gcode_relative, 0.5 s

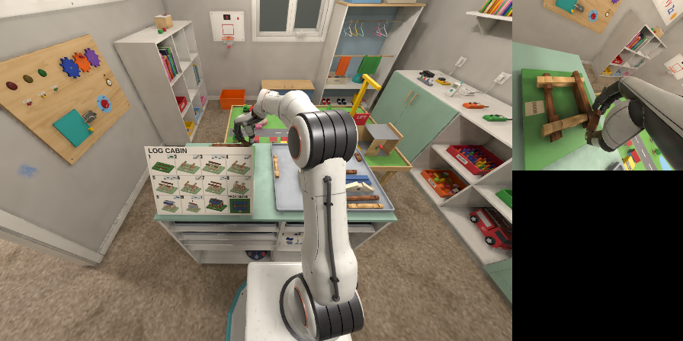R 747 215 118, 1 -1 -100, 73 68 0, 51, tips 21 29 177, 34 102 178, 9 102 178, -14 60 80, -31 60 72. Base. Head 0 48. Camera 21 157 692, 67 0 -74, 0 -100 0

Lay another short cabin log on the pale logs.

G91 G1 X-32.5 Y69.8 Z3.4 A0.3 B0.2 C19.3 S36.6
